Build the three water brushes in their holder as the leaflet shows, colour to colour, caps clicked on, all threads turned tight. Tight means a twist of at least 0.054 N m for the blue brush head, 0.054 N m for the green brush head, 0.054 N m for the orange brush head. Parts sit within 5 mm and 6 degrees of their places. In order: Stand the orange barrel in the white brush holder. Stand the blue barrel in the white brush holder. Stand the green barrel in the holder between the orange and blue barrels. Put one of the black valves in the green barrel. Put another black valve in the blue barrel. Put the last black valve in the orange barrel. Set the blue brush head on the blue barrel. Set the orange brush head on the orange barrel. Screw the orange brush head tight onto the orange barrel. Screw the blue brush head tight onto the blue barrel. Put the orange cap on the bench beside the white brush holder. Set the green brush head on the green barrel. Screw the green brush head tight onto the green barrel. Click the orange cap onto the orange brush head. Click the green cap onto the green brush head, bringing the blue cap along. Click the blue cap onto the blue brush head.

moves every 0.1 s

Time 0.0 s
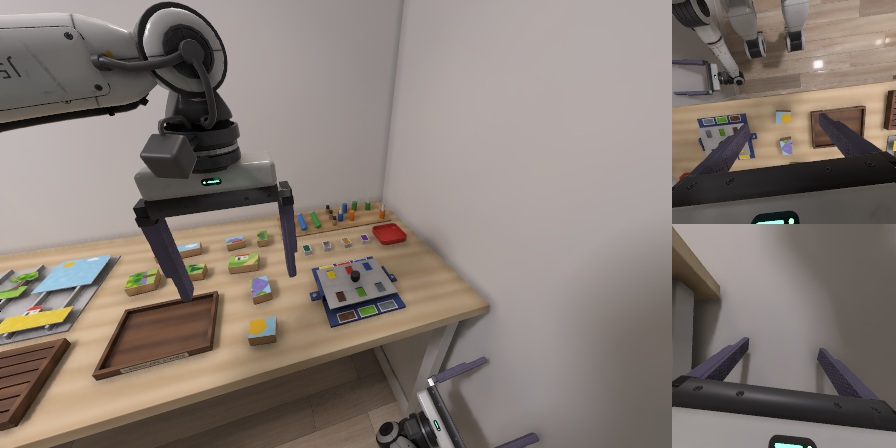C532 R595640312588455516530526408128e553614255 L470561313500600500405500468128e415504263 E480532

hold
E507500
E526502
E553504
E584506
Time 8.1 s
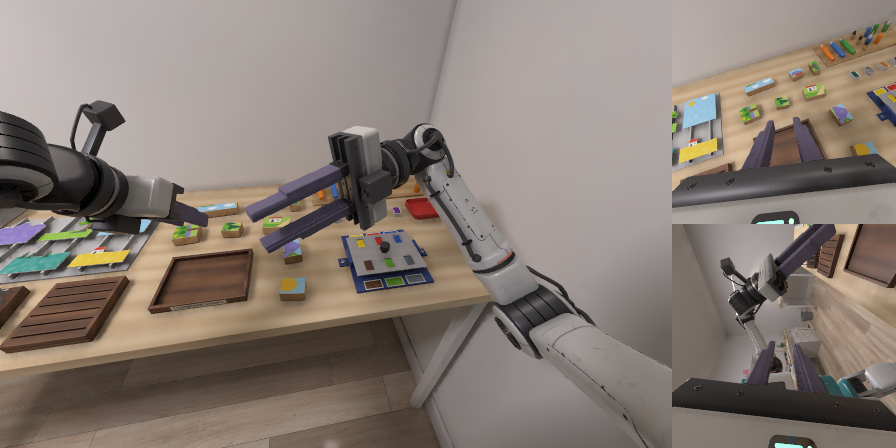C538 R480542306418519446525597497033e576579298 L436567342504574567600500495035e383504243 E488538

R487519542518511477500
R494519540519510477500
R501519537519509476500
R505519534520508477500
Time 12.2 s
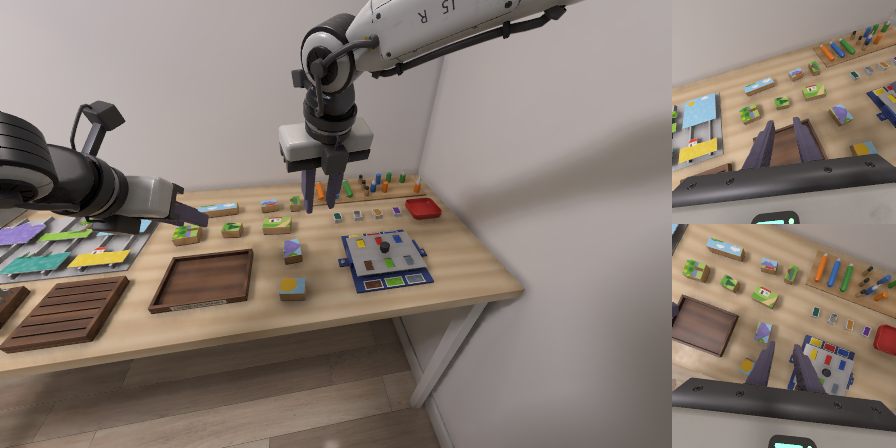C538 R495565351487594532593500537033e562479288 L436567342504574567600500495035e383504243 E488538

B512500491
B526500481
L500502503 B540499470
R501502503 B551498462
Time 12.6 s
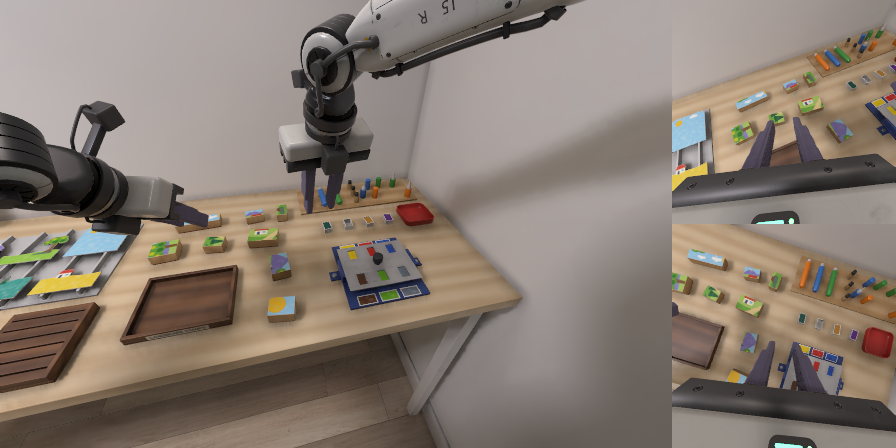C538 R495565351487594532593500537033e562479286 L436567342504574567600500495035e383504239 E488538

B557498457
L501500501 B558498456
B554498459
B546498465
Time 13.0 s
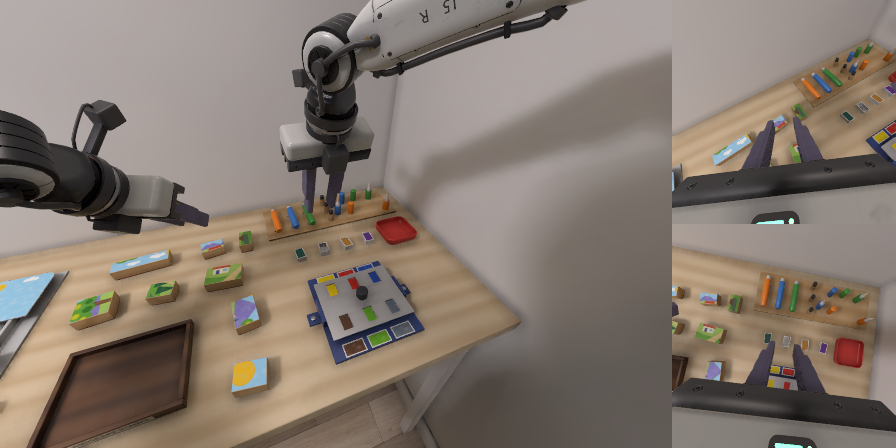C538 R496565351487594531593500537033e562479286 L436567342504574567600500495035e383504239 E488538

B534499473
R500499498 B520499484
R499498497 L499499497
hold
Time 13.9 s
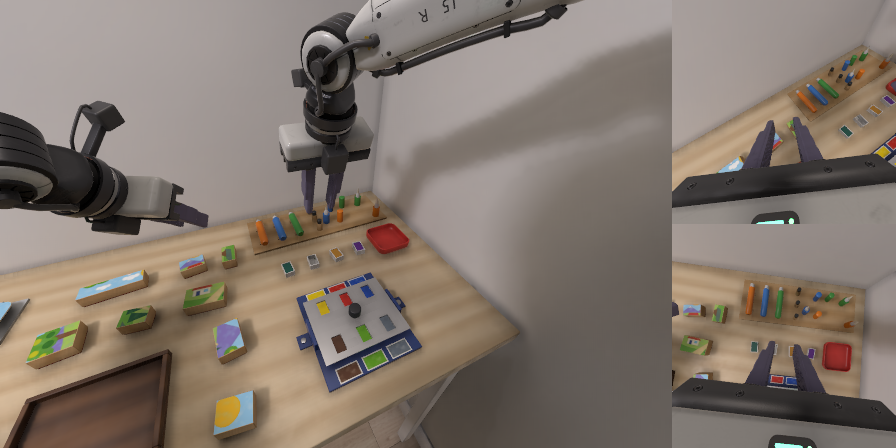C538 R495564351487594532593500537033e563479288 L436567342504574567600500495035e383504243 E488538

hold
hold
hold
R501493498e505501501 L506502505499497500500
R501484494e512501501 L514505511497493500500
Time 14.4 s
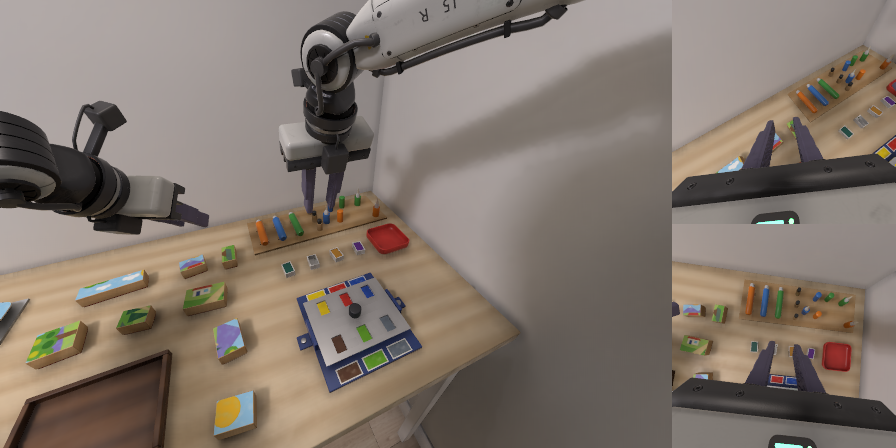C538 R496563351487594532593500538033e564479288 L437567343503575566600500497035e384504245 E488538

R503471489e517499499 L524514519494488500500
R505461484e517493492 L532522525492484500500
R506456481e513488484 L536528529492481499500
R506455479 L535530529492481498500
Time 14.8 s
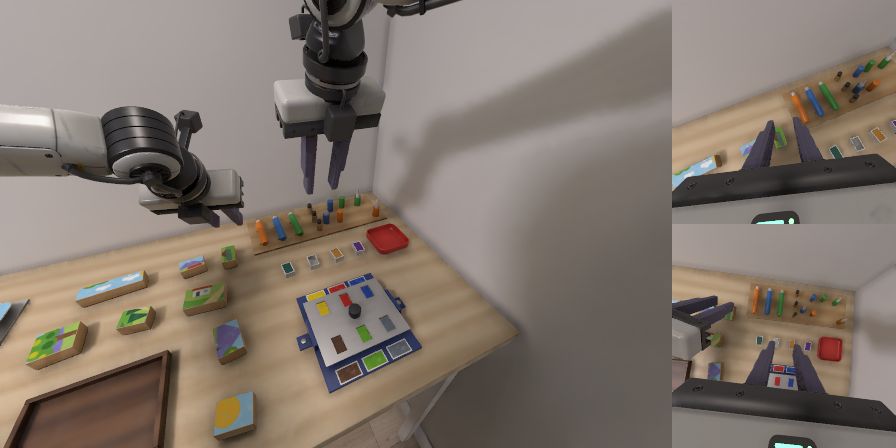C538 R497548344487594532593500537033e570476285 L449576353489582557598500519035e403501266 E488538

R506455478e511491486 L530529526493483498500
R505459479e511494491 L524526522494485498500
R505470484 L512521516497491499500
R503483489 L501515510
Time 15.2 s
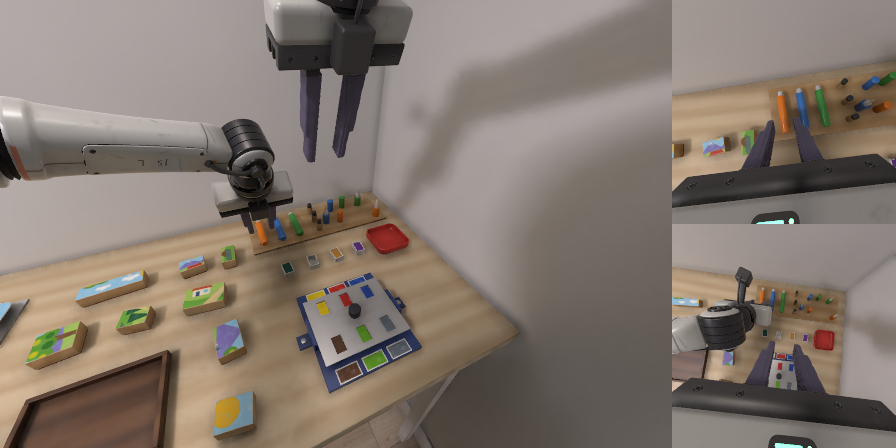C538 R500531336487594532593500537033e575473279 L460587363480587545592501540035e423509280 E488538

R500493495 L497508505
R500498499
hold
hold
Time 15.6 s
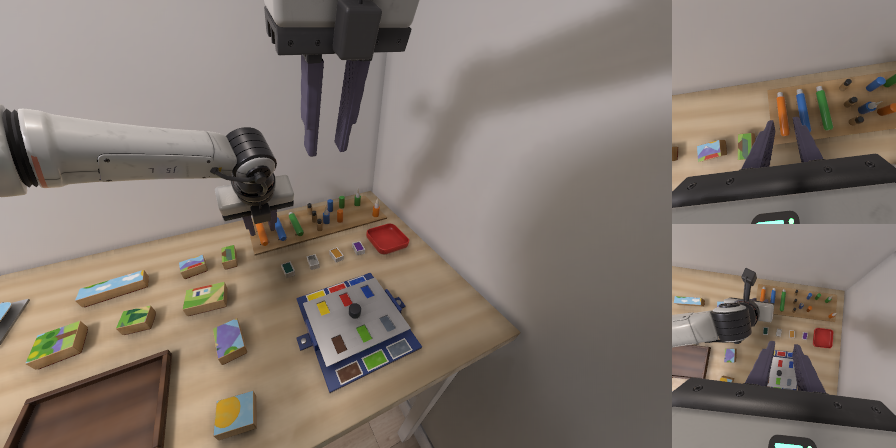C538 R500529334487594532593500537033e575472279 L459590364480586546592500539035e423511280 E488538

hold
hold
L498505502500500499500
L496510504
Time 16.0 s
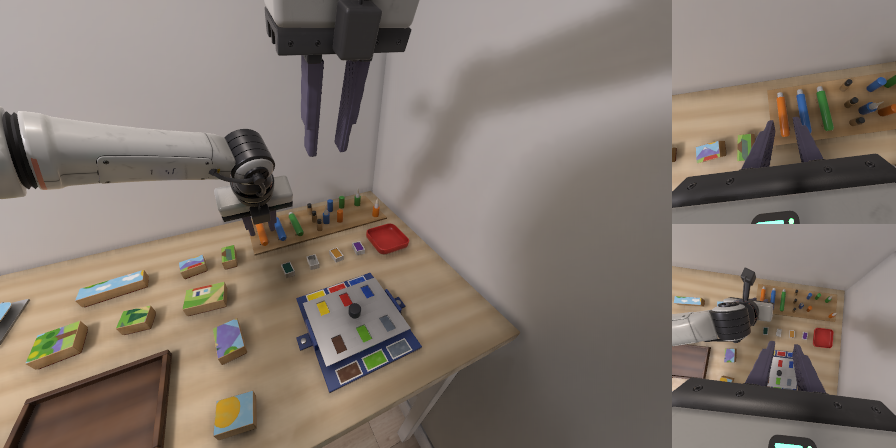C538 R500529334487594532593500537033e575472279 L459591365481587546592500539035e423511280 E488538

L495515507
L496516509500501500500
L497514508
L497511505500500500480
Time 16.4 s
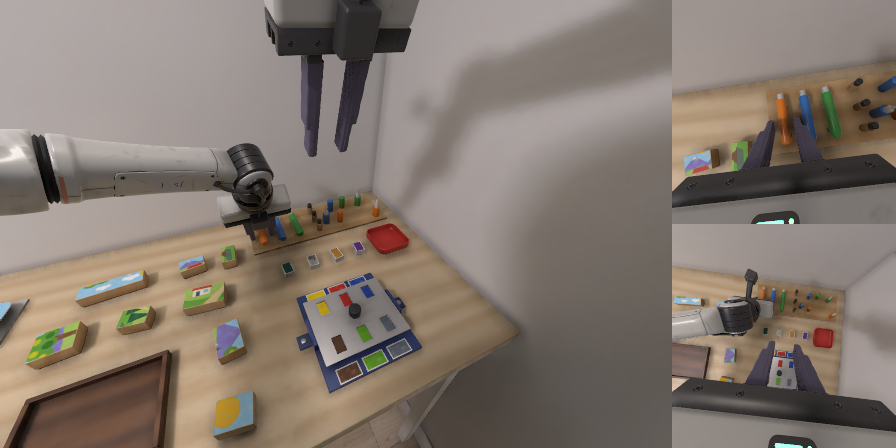C538 R500529334487594532593500537033e575472279 L457597368481587546592500539035e423516282 E488538

L498507503
L500503502
L500500501
L500500500
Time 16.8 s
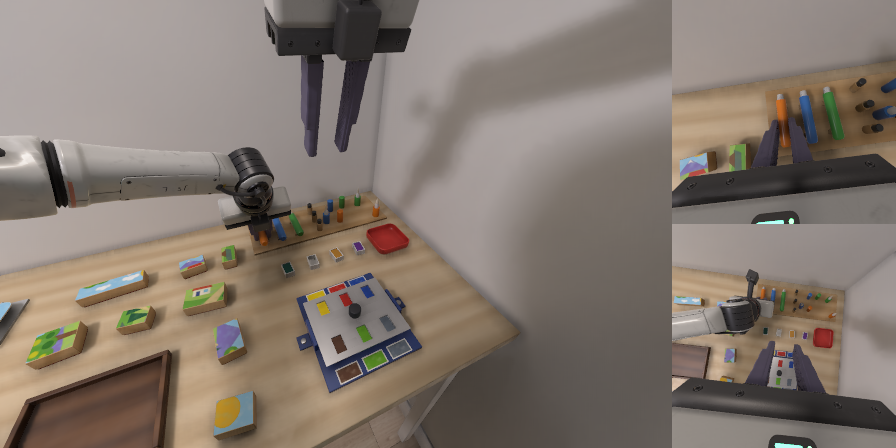C538 R500529334487594532593500537033e575472279 L457598368481587546592500539018e424517282 E488538

hold
hold
L500500500500500500496
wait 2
L500492500
L498484499501502500500
L493477491504509501500
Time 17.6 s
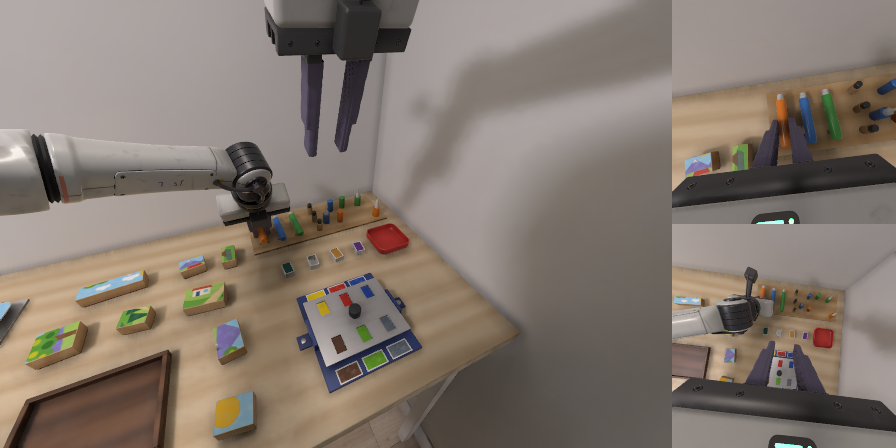C538 R500529334487594532593500537033e575472279 L456595368481586547593499538018e422515281 E488538

R498499499500499500500 L487474481507518502500
R492497496501495501500 L481470473510525502500
R483495494503490501500 L478468469512528502500e437482449
R469494490506482503500 L478467466512529500500e437491440
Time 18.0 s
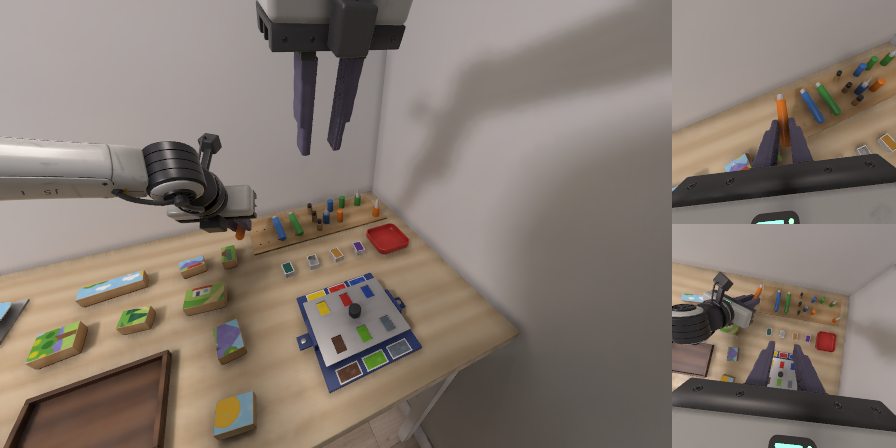C538 R496528333484593532590500544033e575472279 L449582358497578563600499505018e400506265 E488538

R457493486507476504500 L479469466512529499500e440503434
R456494485506475505500 L481472470511527498500
R458496486505476505500 L482475473509524497500
R462497488505478506500 L484477476508522497500
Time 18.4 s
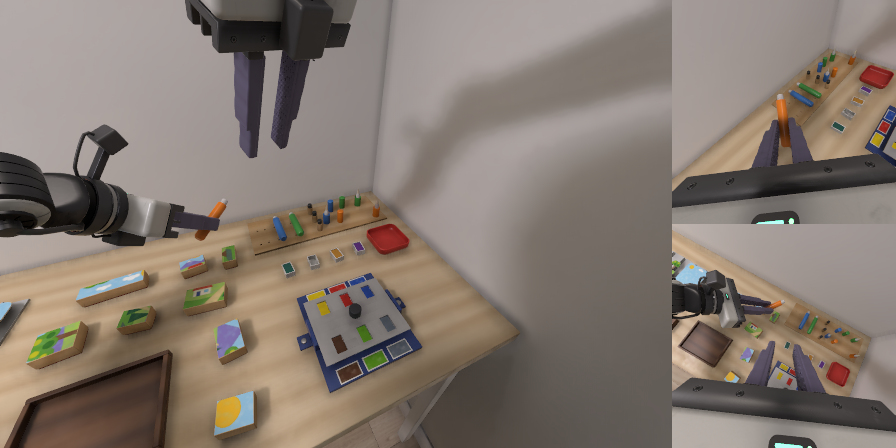C538 R478525327466589532568500573033e572474282 L441570344527566570594499465018e378510238 E488538

R464497488504480506500 L485478478508520496500e477531456
R466497488503480506500 L485479479507519495500e482538464
R465497488503480506500 L484480479507520495500e487537469
R462497488503479507500 L483478477508522495500e492530475
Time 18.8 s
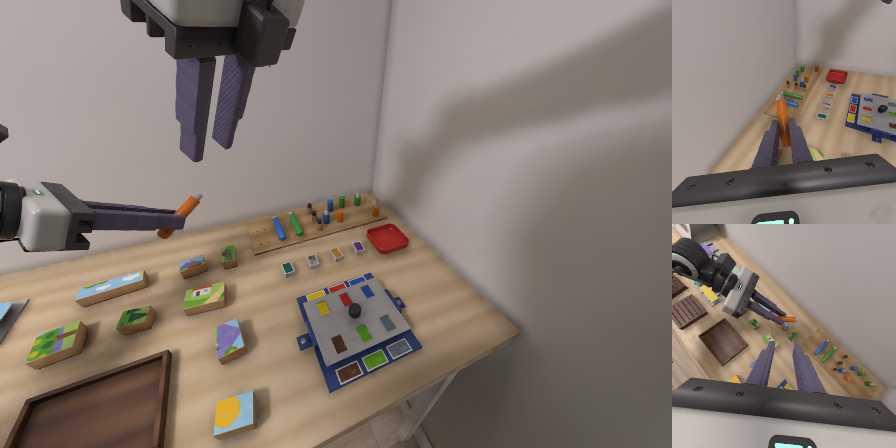C538 R465524322452584525546500589033e568479288 L435561336548557567582498443018e369525221 E488538

R459497487502477508500 L482475474508524494500e495524481
R455498485502474508500 L481473470507526492500
R451499484501472509500 L480471467507529490500
R453500485500474509500 L479469467507530488500
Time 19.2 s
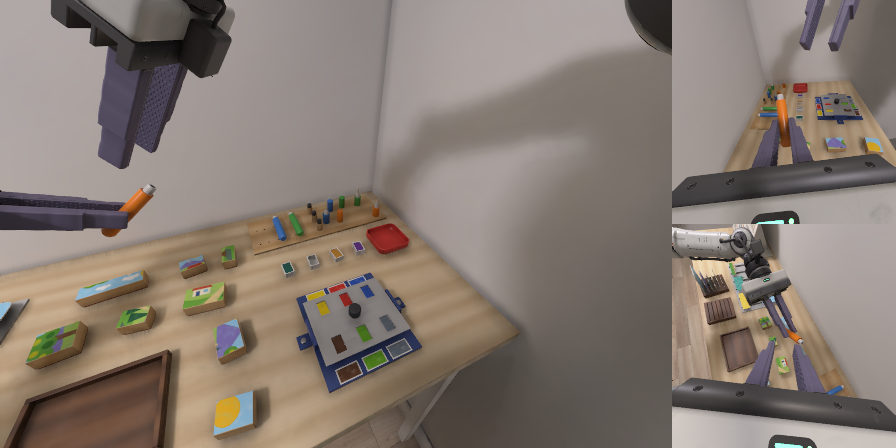C538 R443523315435576503505500600033e558489297 L425548322578541546551499414018e368532216 E488538

R461502488500478508500 L479471468506529488500
R474504492500486506500 L484478473504523491500
R486506496500494503500 L490487481502516494500
R494505498 L495494490500509497500
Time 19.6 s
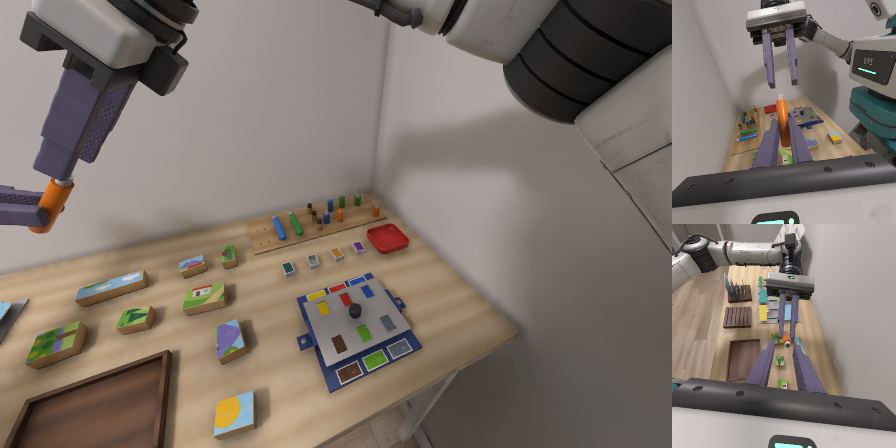C538 R431525311430571488483500598033e547498301 L417539310594526520520501402018e369532224 E488538

hold
hold
L501501500
hold
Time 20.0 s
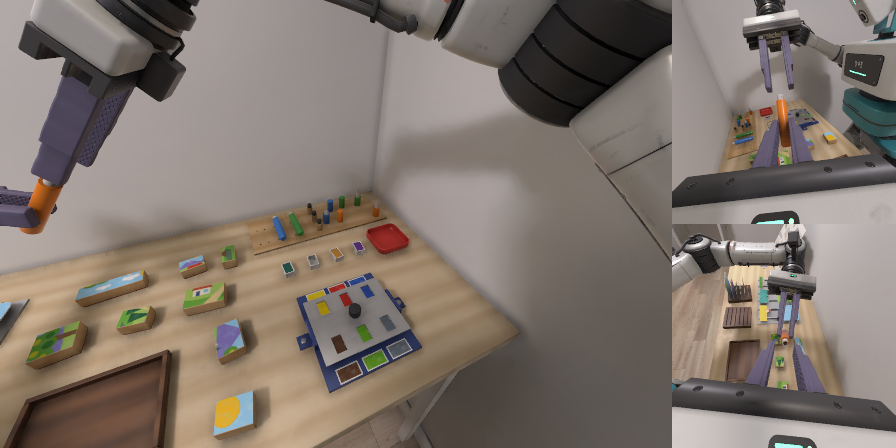C538 R430525311430571488483500598033e547498301 L417538309595526517517500401018e369532226 E488538

hold
R494503500500500499500
R488507500
R484513498500501499500
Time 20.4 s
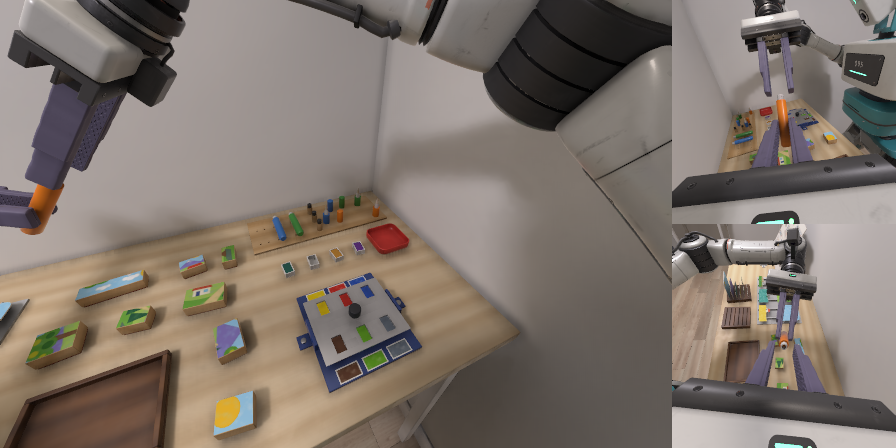C538 R427527311431571488483500598033e544498300 L417538309595526517517500401018e370532226 E488538

R484516498 L500500500
R486514498
R489511498500500500481
R493507499
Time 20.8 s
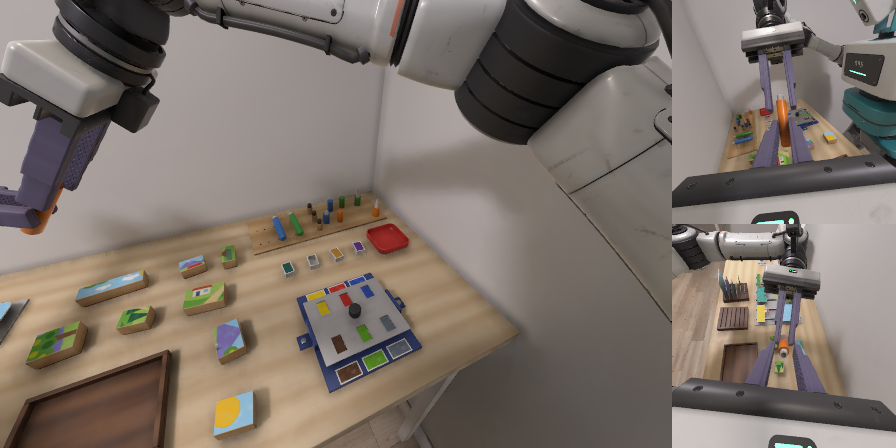C538 R421533310431572488483500599033e539501300 L417538309595526517517500401018e369532226 E488538

R497504500
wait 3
R500500500500500500495
hold
hold
L500499499500501499516
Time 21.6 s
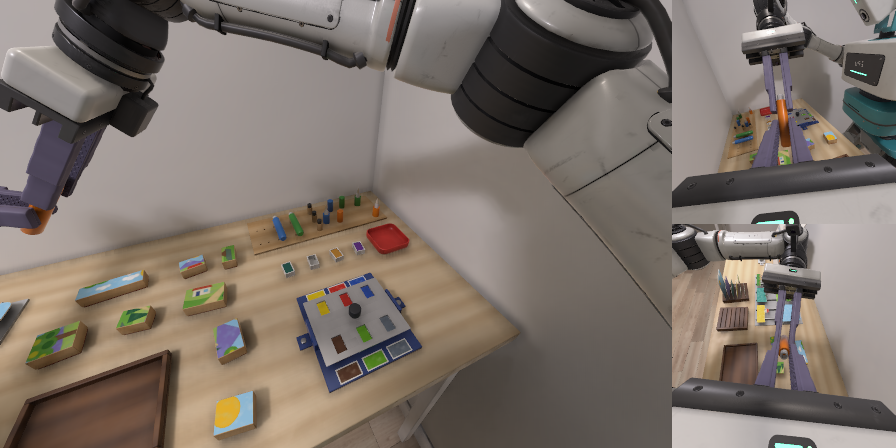C538 R421534310431571488484501599018e538501300 L417538309595526517517500402018e369532226 E488538

hold
L500500500
hold
hold
hold
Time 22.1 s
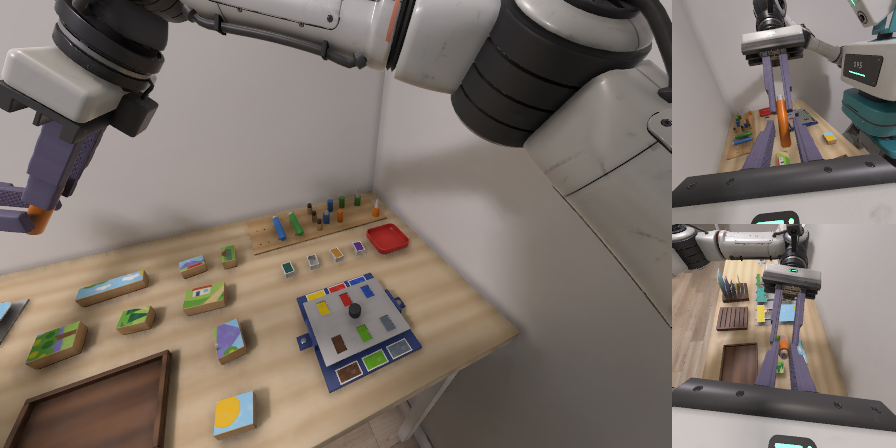C538 R421534310431572488483500599018e538501300 L417538309595525516517500401034e370532226 E488538

R504499500500502499500 L498499499
R511498500501507497500e511483494 L493498498
R523498498501515493500 L487496498
R537500496500525489500 L482495497
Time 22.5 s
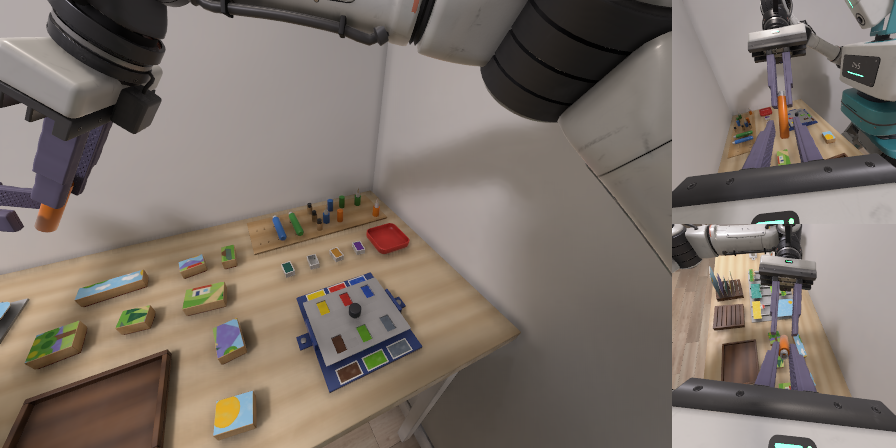C538 R424533310433574494491500600018e543494297 L415537309595525516517500401034e370532226 E488538

R547502497499531486500 L490500503500495503500
R551504497497533484500 L507510514499486506500
R552505496494534484500 L521519524497479509500
R552506496492535485500 L529525530495475510500
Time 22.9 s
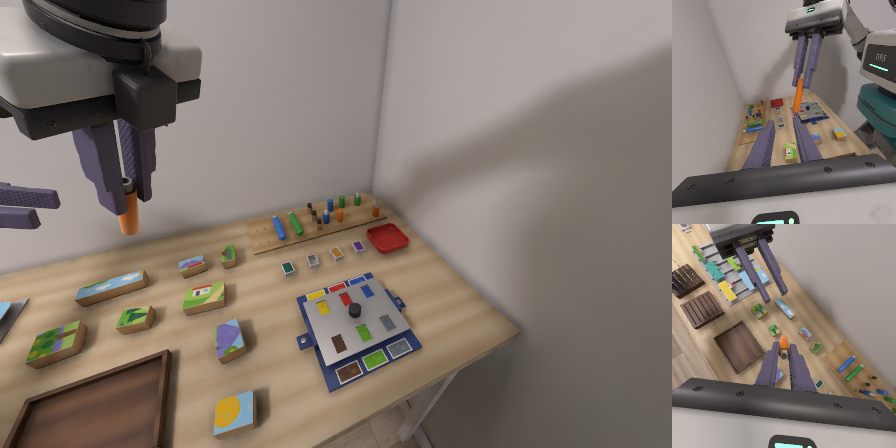C538 R447534308456587520542500591018e551477284 L415541314589533532534500406034e369532220 E488538

R552506497491535486500 L532527532494472511500
R552507497489534487500e502485480 L533527532493471511500e499494489
R549507497488532489500 L531523529493473509500e501489502
R543506497489528492500 L528519526494476507500e502487513
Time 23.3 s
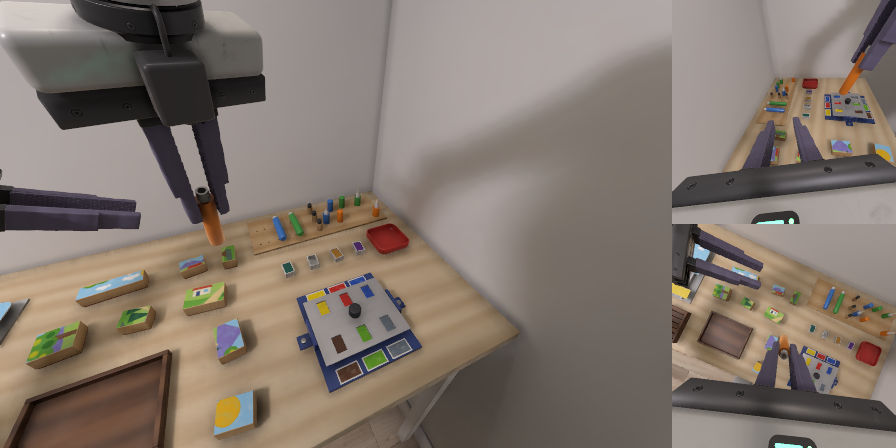C538 R469537307484596521581501558018e553470276 L429552327563550559568499427034e368530216 E488538

R538506497490525494500 L525519524494479506500e504485523
R536506497490524495500 L525518522493480505500e507479531
R534506498490523496500 L525518522493480504500
R533506498490522497500 L524518523492479504500
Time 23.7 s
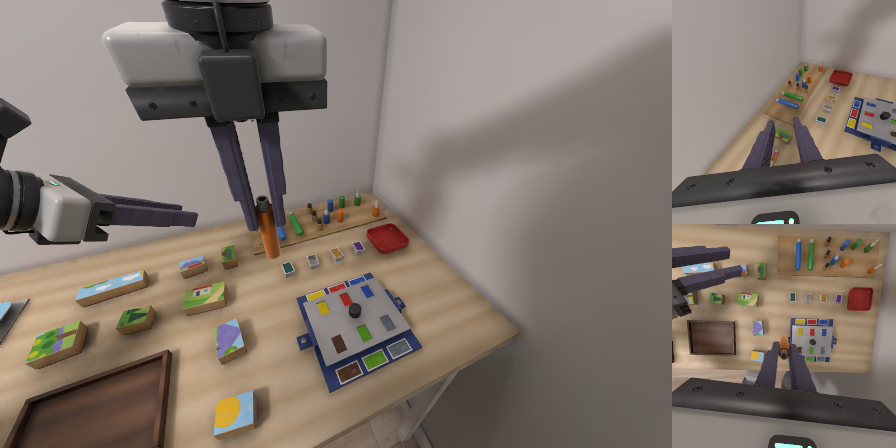C538 R485540306497599510597500524018e558469275 L440560337539561569587499451034e371521229 E488538

R527507498491518498500e515504508 L526522526490476504500e527478560
R519507499493514499500e514507512 L530524530489473503500e541479571
R510505500e508506509 L532525532489471502500
R503502500499502499500e502502504 L532525532489471502500
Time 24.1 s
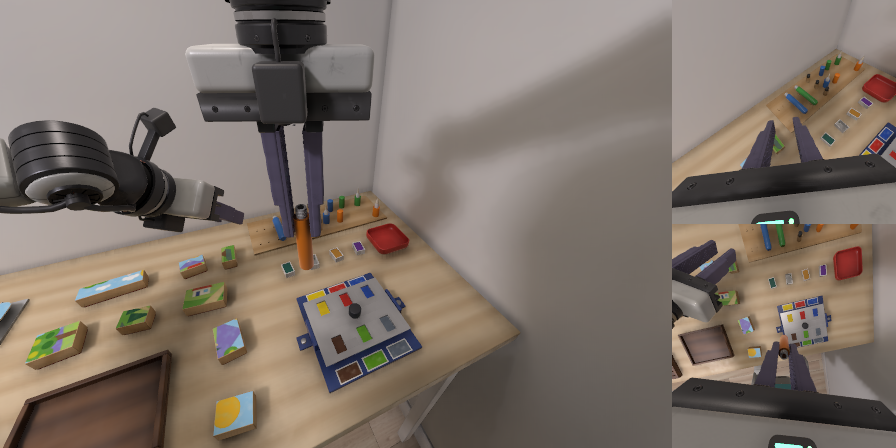C538 R494543305500600500600500503018e564471278 L453570350509574567599499487034e388512257 E488538

R500499500 L532526531488471500500
L532526530488471498500
L529526527490474498500
L524523523492479497500
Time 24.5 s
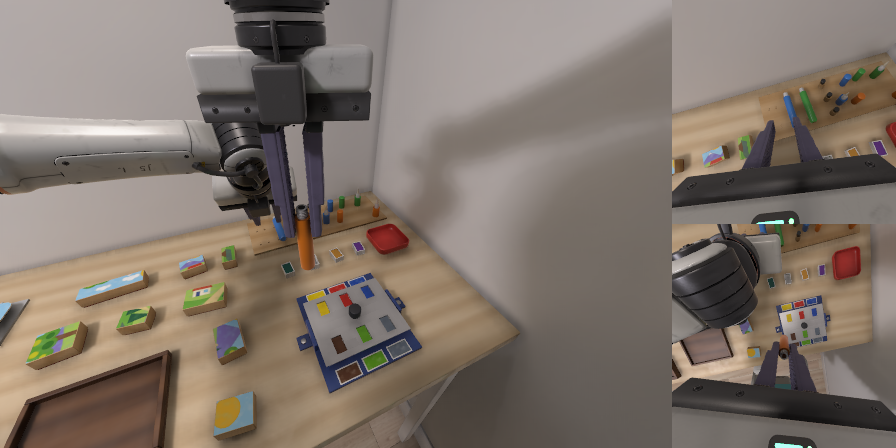C538 R494543305501600500600499503018e564471278 L466582363484584552596500529034e420514280 E488538

L513519516495487497500
L502515510
L497510505
hold
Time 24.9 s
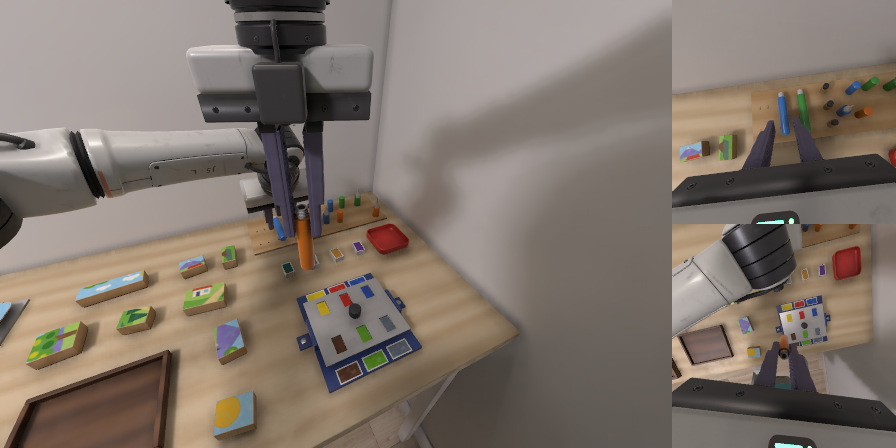C538 R494543305501600500600499503018e564471279 L469588368480587546592500540034e430519284 E488538

L500500500500500500500
hold
L500500501
L499505503
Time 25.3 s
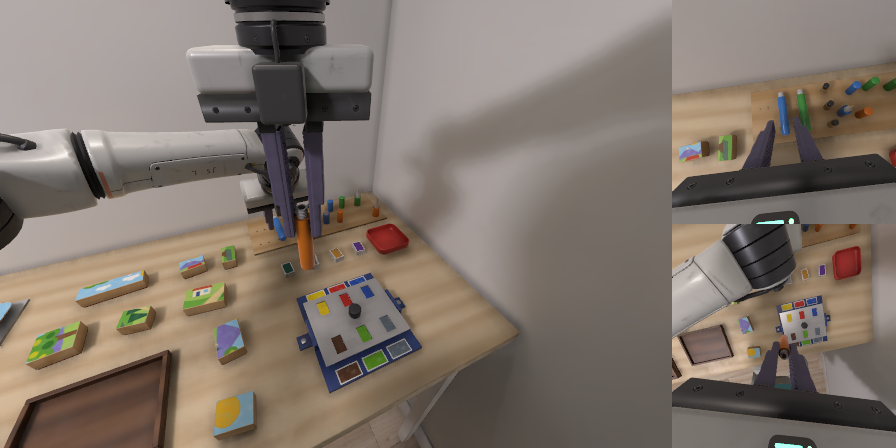C538 R494543305501600500600499503018e564471279 L469588368480587546592500540034e430519285 E488538

L498511505
L497516508500500501500
L496518509
L496516508
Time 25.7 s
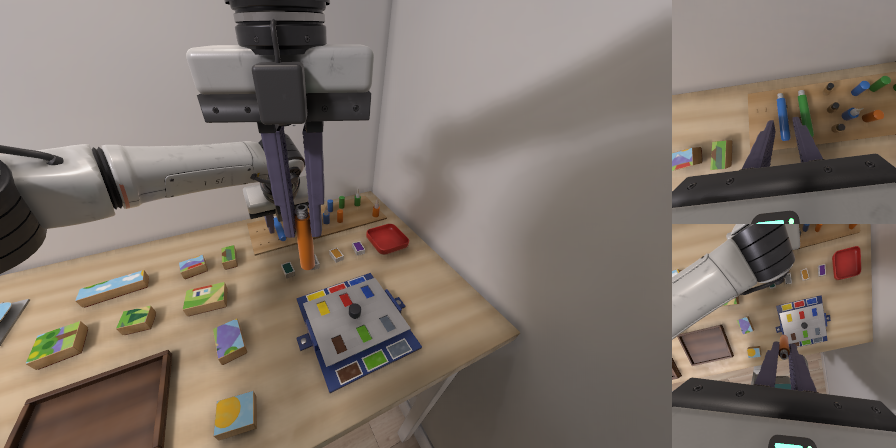C538 R494543305501600500600499503018e564471279 L468594371480587546592500540034e432523286 E488538

L497512507500500500481
L498507504
L500504502
hold
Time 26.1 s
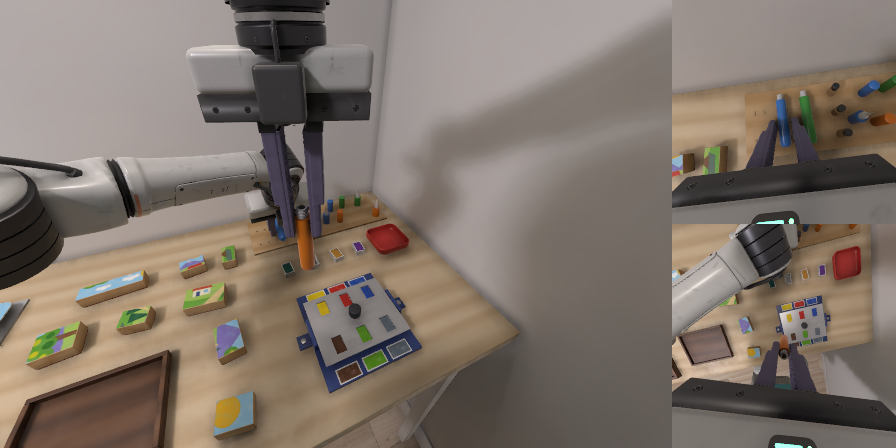C538 R494543305501600500600499503018e564471279 L467598373480587545592501540018e433526286 E488538

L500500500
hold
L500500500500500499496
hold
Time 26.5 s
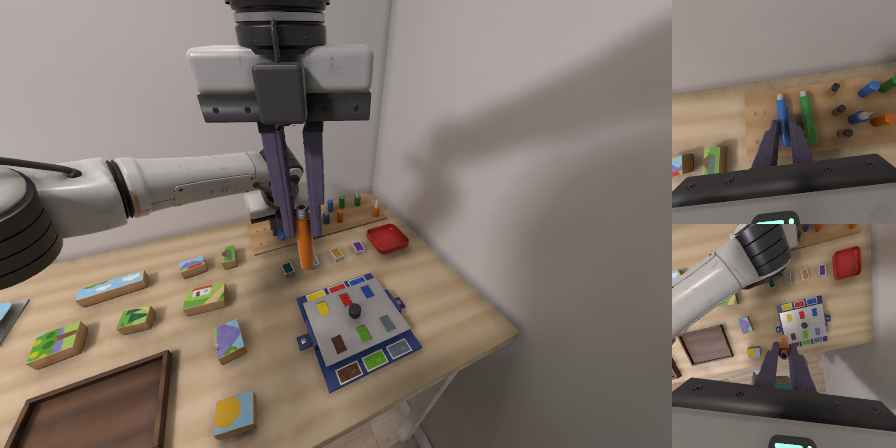C538 R494543305501600500600499503018e564471279 L467598373480587546592500540018e432526286 E488538

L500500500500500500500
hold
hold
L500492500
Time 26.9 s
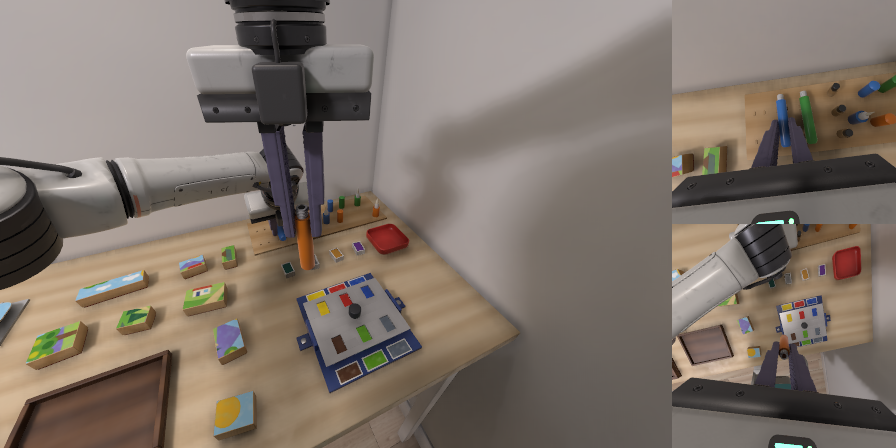C538 R494543305501600500600499503018e564471279 L467598373480587546592500540018e432526286 E488538

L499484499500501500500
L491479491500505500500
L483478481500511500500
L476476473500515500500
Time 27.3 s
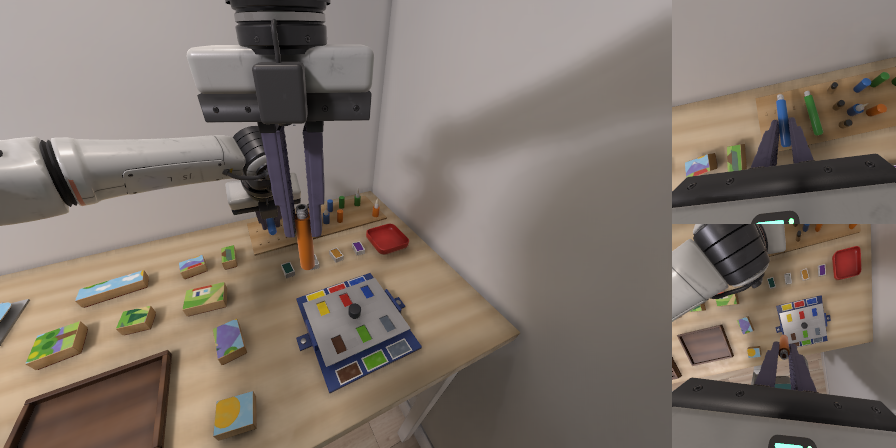C538 R494543305500600500600500503018e564471279 L462589368485586548596500529019e423520283 E488538

L472475468499517500500
L470475467499518500506
L470475466499518500506e449488462
L470476466499518500500e454490459
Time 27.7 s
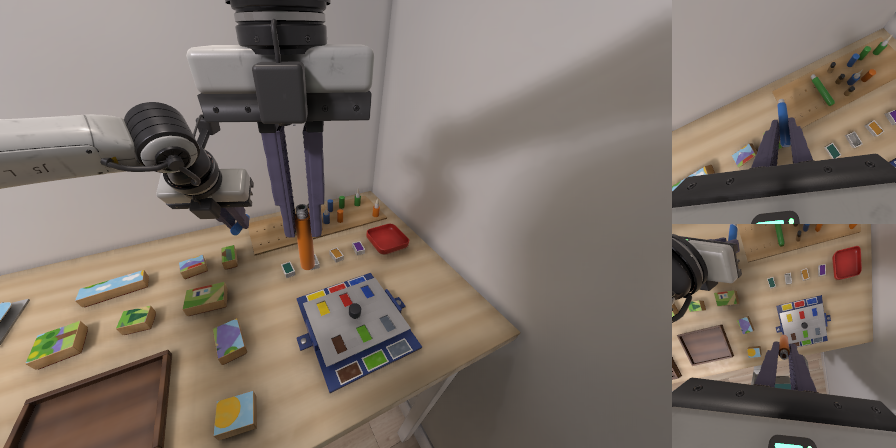C538 R494543305501600500600500503018e564471279 L450578353498586551600500503018e400514269 E488538

L470476466499518500500e457497457
L469477466499518500500e461502456
L469478466499518500500
L470478466499517500500
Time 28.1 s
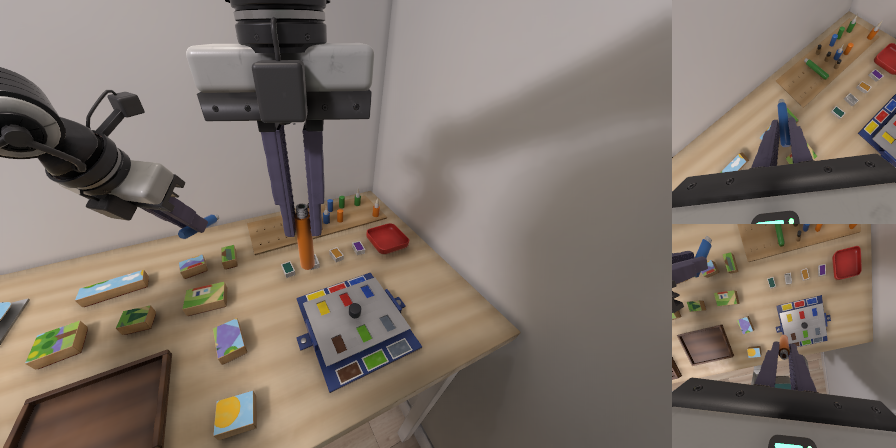C538 R494542305500600500600500503018e564471279 L436567339512586549597500476018e382514250 E488538

L472481468499516500500
L479488476499513500500
L486495485499508500500
L493499493
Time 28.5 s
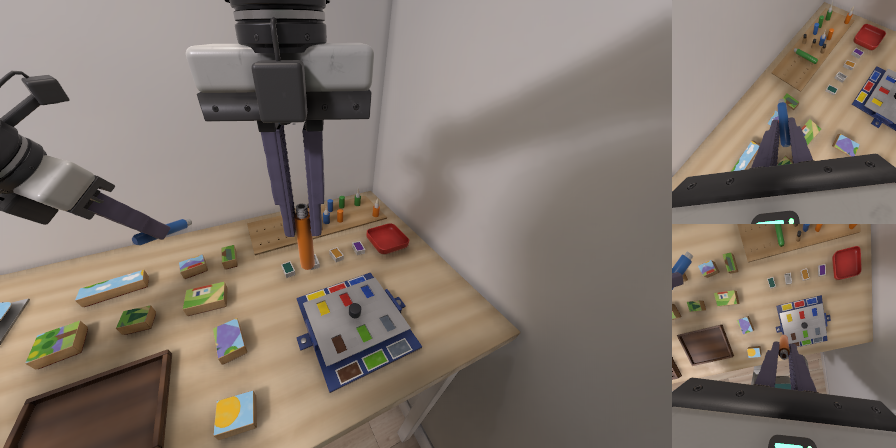C538 R494542305501600500600499503018e564471279 L428563329519587546592500461018e375517237 E488538

L498500498500501500500
hold
hold
hold
B500500503
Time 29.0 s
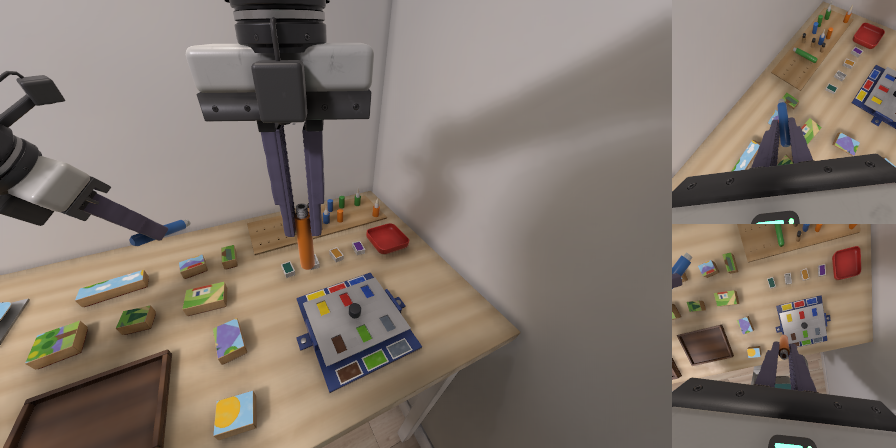C538 R494542305501600500600499503018e564471278 L428563329520587546592500461018e374518236 E488538

B500500508
B500500515
B500500521
L499499500 B500500527
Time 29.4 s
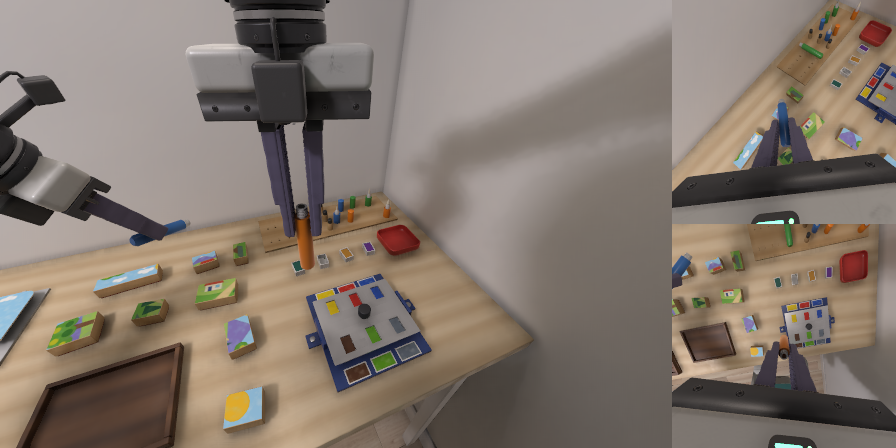C538 R494542305501600500600499503018e565471278 L428563329520587546592500461018e375518237 E488538

B500500532
B500500537
B500500543
L500500499 B500500548
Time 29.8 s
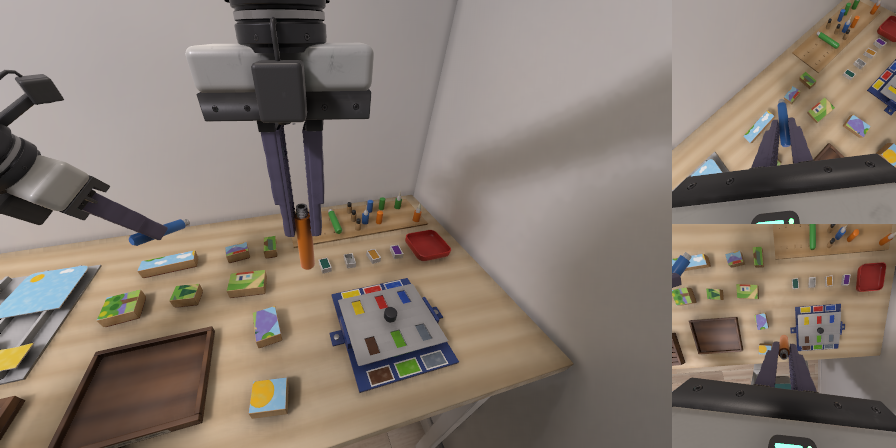C538 R494542305501600500600499503018e565471277 L428563329520587546592500461018e375518238 E488538

R499500499 B500500553
B500500558
L499500500 B500500562
B500500566
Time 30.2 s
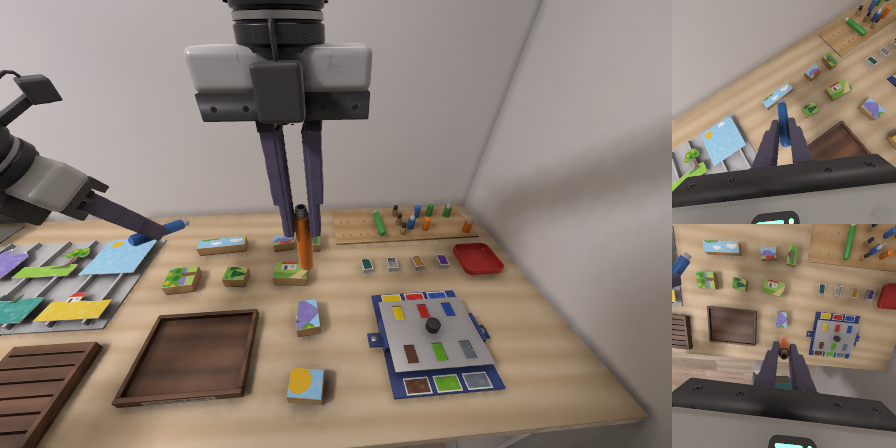C538 R494542305501600500600499503018e564471278 L428563329520586546592500461018e374518236 E488538

B500500570
B500500573
B500500576
B500500578
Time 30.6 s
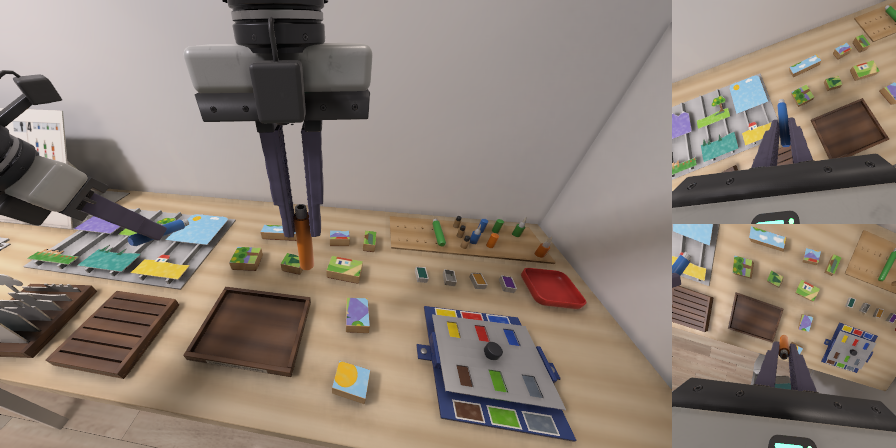C538 R494542305501600500600499503018e566471277 L427563329520586546592500461018e375518239 E488538

B500500580
R499500500 B500500582
L500500499 B500500584
R500500500 B500500585
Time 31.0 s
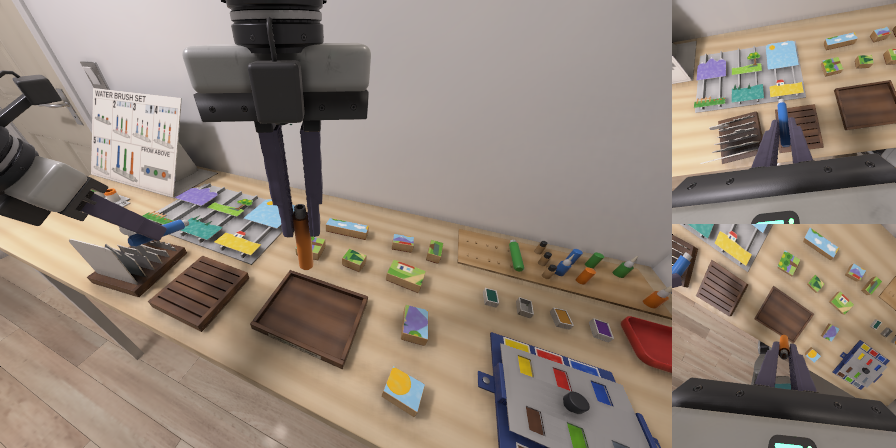C538 R494542305501600500600499503018e566471277 L427563329520586546592500461018e375518240 E488538

B500500585
L500500500 B500500585
B500500584
B500500583
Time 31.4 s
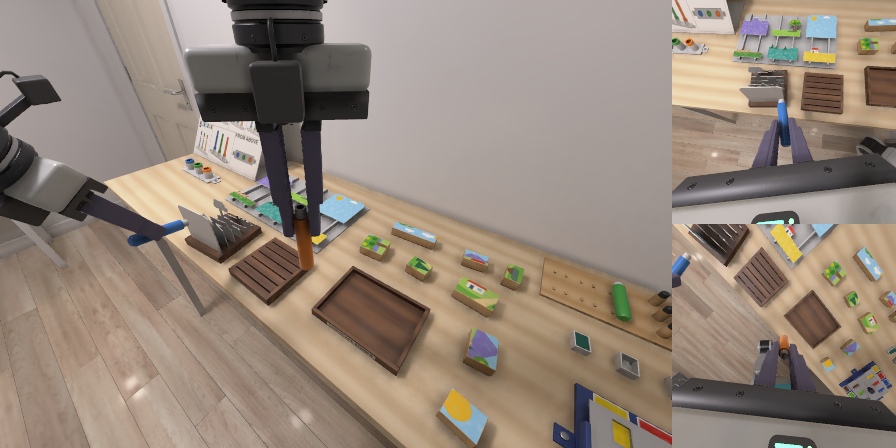C538 R494542305501600500600499503018e563471279 L427563329520586546592500461018e374518235 E488538

B500500582
B500500581
B500500578
B500500576
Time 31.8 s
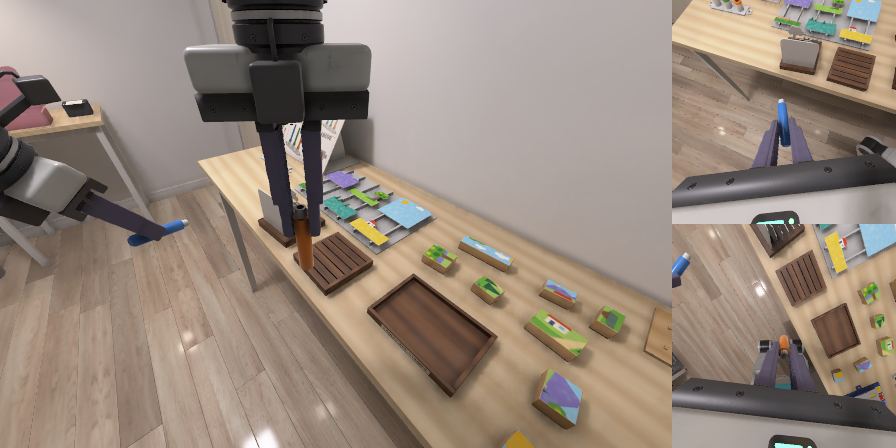C538 R494542305501600500600499503018e565471277 L427563329520586546592500461018e375518239 E488538

B500500573
B500500569
B500500565
R500500500500500501500 B500500562
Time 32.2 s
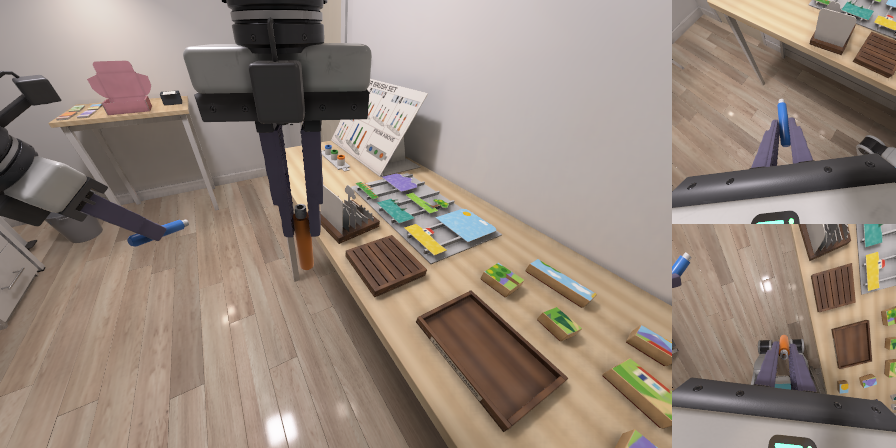C538 R494542305501600500600499503018e565471277 L427563329520586546592500461018e375518238 E488538

B500500558
R501500500 L501500501 B500500553
B500500548
B500500543
